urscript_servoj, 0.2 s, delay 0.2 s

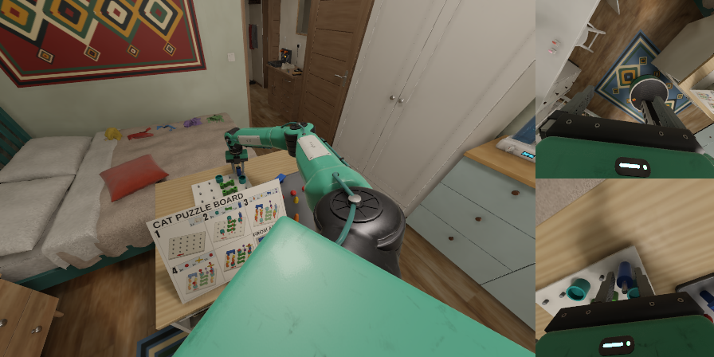R joints 72 54 -90 53 -89 71 -136, 663 -592 56, 1 1 -100, -72 -70 -1, 37. L joints 141 67 -125 99 110 -100 28, 519 460 447, 0 0 -100, 0 -100 0, 110. Torso joints 737. Base. Head -55 43. Camera 103 -68 697, 42 -60 -68, -82 -57 0
servoj([1.2502, 0.9479, -1.5677, 0.9195, -1.5541, 1.2442, -2.3760]) # right
rq_move(169) # right
servoj([2.4671, 1.1772, -2.1855, 1.7332, 1.9160, -1.7474, 0.4847]) # left
rq_move(0) # left
set_torso([0.737])
set_base([0.000, 0.000, 0.0000])
set_head([-0.9613, 0.7509])

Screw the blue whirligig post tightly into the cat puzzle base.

servoj([1.2496, 0.9510, -1.5699, 0.9271, -1.5615, 1.2376, -2.3703]) # right
rq_move(206) # right
set_base([0.000, 0.000, -0.0002])
